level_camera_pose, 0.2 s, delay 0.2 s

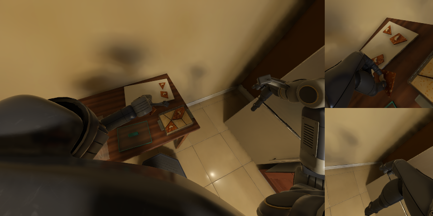R 401 383 275, 3 100 8, 40 -8 91, 96, tips 15 -12 123, 21 106 124, 4 106 125, -13 107 122, -28 104 102. L -78 580 338, 0 100 0, 8 0 -100, 7, tips 16 -30 124, 16 -61 125, 7 -44 66, -10 -42 58, -22 -41 53. Base. Head 20 60. Camera 799, 0 87 50, 100 0 0
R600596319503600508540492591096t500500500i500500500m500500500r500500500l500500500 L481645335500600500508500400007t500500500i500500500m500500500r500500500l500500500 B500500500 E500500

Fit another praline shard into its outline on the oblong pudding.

L498646323500600500510500401000t500496499i500504499r500500501l501500500
